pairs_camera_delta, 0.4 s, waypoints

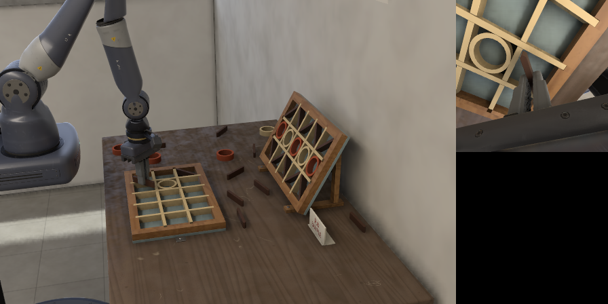R -239 77 1579, 3 91 40, -53 36 -77, 7. Base. Camera 755, -2 -91 -41

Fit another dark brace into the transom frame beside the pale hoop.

position x=+0 y=+9 z=+4 grip=-7 | base forward=+0 left=+0 turn_left=+0.0
